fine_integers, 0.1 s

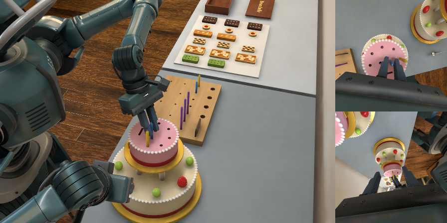R 379 -228 1193, 0 62 -79, -100 0 0, 60. L 398 30 1120, 31 -19 -93, -51 -86 1, 16. Base. Camera 586 -682 1822, -15 74 -66, 98 20 0
37916,-22808,119280,-18408,18393,6350,5991,39770,2995,111957,28864,-7819,5389,1588,0,0,0

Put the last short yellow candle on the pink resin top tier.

37911,-22809,119280,-18384,18399,6323,5991,39770,2995,112907,28863,-7825,5386,2211,-1,-8,-2
